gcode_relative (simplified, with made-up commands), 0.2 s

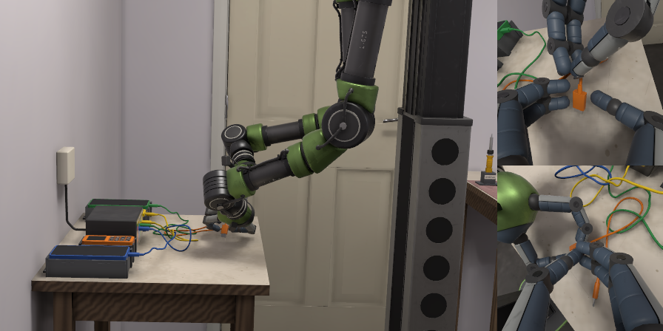R 377 -104 878, 35 55 -76, 76 -64 -11, 0, tips 0 -5 146, 12 3 147, -12 5 148. L 379 -86 840, 22 -82 -53, -95 -7 -29, 24, tips 0 21 129, 12 -20 131, -12 -20 130. Base. Camera 393 1846 1347, -4 -98 -17, -100 3 3

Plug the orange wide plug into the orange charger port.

T2 G91 G1 X-0.2 Y-0.3 Z-0.7 A0.0 B0.0 C0.0 S24.0
